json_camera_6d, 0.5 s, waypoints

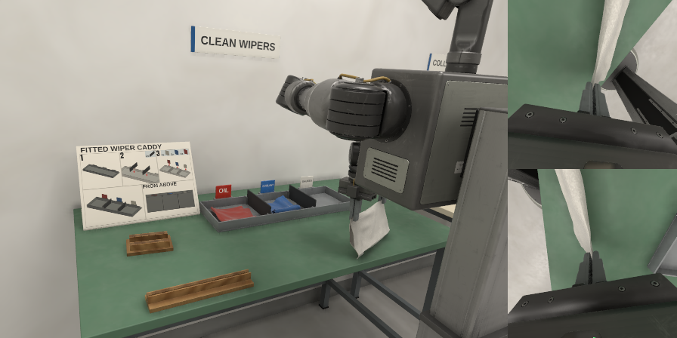R 481 115 1304, -3 97 26, -75 -19 63, 3. L 325 155 1131, -4 96 26, 75 20 -63, 2. Base. Camera 583, 6 -96 -28
{"right": {"position": [0.481, 0.115, 1.304], "rotation": [-0.656, 0.174, -0.735, -0.754, -0.194, 0.627], "gripper": 0.003}, "left": {"position": [0.325, 0.155, 1.131], "rotation": [0.660, -0.166, 0.733, 0.750, 0.204, -0.629], "gripper": 0.002}, "base": [0.000, 0.000, 0.000]}

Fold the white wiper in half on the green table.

{"right": {"position": [0.407, 0.147, 1.375], "rotation": [-0.654, 0.175, -0.736, -0.755, -0.077, 0.652], "gripper": 0.005}, "left": {"position": [0.252, 0.188, 1.202], "rotation": [0.657, -0.166, 0.735, 0.752, 0.085, -0.653], "gripper": 0.001}, "base": [0.000, 0.000, 0.000]}
